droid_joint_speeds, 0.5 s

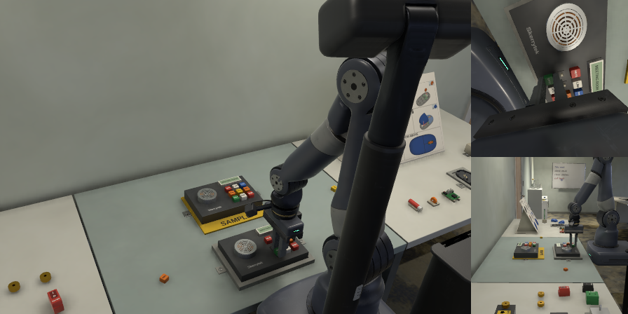R joints -10 14 133 0 34 -80, 272 38 54, -1 0 -100, 100 0 -1, 17. Torso joints 499. Base. Camera -403 567 869, 73 -42 -54, -47 -88 5

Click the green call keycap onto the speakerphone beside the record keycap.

[0.00, 0.10, 0.02, 0.00, -0.12, 0.00, 1.00, -0.002, 0.000, 0.000, 0.000]
